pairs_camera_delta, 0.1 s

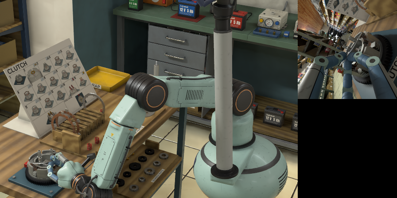R -320 212 1669, -64 -32 69, 0 91 42, 1, tips 0 -10 147, 7 5 145, -6 5 146. Base. Camera 1049, 3 -89 -46

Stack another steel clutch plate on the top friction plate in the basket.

position x=+0 y=+0 z=+0 rotation rx=+0.0 ry=+0.0 rz=+0.0 grip=+12 thumb thumb_x=+0 thumb_y=-5 thumb_z=-1 index index_x=+7 index_y=+3 index_z=+1 middle middle_x=-7 middle_y=+3 middle_z=+1 | base forward=+0 left=+0 turn_left=+0.0
